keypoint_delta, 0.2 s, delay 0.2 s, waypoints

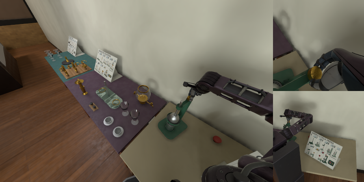R 322 419 389, -4 100 -7, 46 8 89, 24, tips 12 20 104, 20 57 105, 5 56 105, -8 36 47, -18 35 43. Base. Head -14 43. Camera 713, 0 68 73, 100 0 0

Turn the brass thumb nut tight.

R500500502494499487503502509t501494500i500506500m500507500r500499503l501499501 B500500500 E502500
